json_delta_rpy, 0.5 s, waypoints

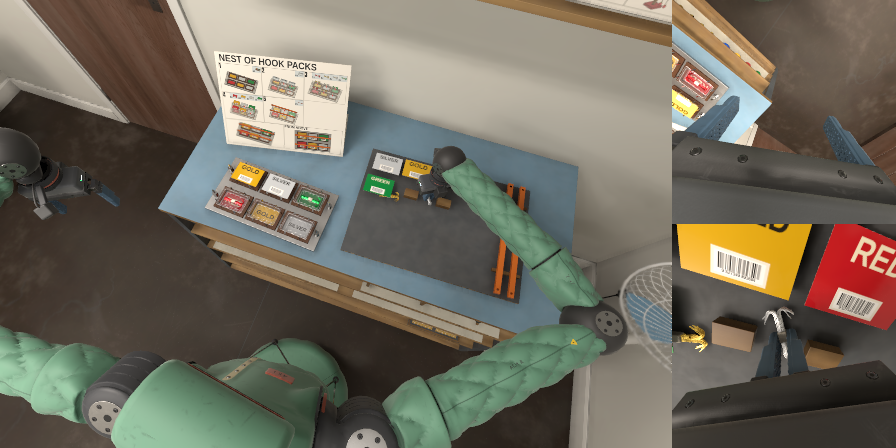R 759 -386 21, 0 0 -100, 37 -93 0, 10. L 445 470 291, 0 0 -100, -34 94 0, 110. Base. Camera 214 -148 1000, 37 5 -93, 17 -99 2

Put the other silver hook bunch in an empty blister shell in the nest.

{"right": {"position": {"x": -12.8, "y": 28.9, "z": 65.0}, "rotation": {"roll": 0.0, "pitch": 0.0, "yaw": -6.6}, "grip": 0.08}, "left": {"position": {"x": -0.3, "y": -0.2, "z": 0.2}}}
